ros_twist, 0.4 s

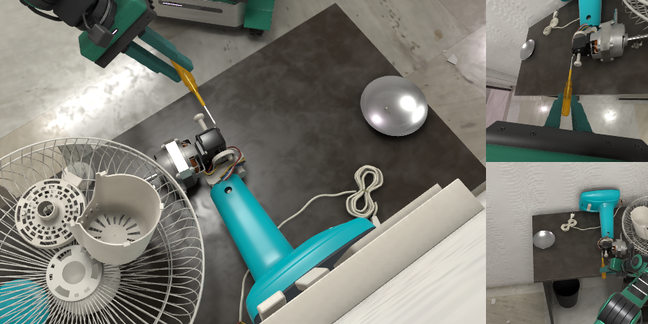R 945 174 59, -3 63 -78, 53 -65 -54, 19. Camera 1404 372 901, -34 -6 -94, -17 98 0

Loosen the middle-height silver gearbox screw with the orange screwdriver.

twist: {linear: {x: 0.003, y: -0.005, z: -0.004}, angular: {x: 0.81, y: 0.68, z: -0.03}}
gripper: {position: 0.000}
